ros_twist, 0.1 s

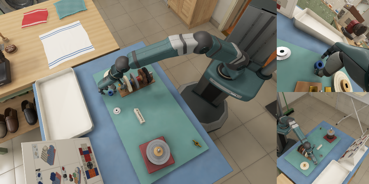R 667 -437 889, 5 5 -100, 74 -68 0, 30, tips 15 14 125, 15 75 126, 7 44 74. Base. Camera 820 -23 1647, -31 -34 -89, -67 74 -4

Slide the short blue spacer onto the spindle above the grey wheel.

twist: {linear: {x: 0.000, y: 0.000, z: 0.000}, angular: {x: 0.00, y: 0.00, z: 0.00}}
gripper: {position: 0.024}
thumb: {thumb_x: 0.000, thumb_y: 0.012, thumb_z: 0.000}
index: {index_x: 0.000, index_y: -0.020, index_z: 0.000}
middle: {middle_x: 0.000, middle_y: 0.000, middle_z: 0.000}
cmd_vel: {linear: {x: 0.000, y: 0.000}, angular: {z: 0.00}}
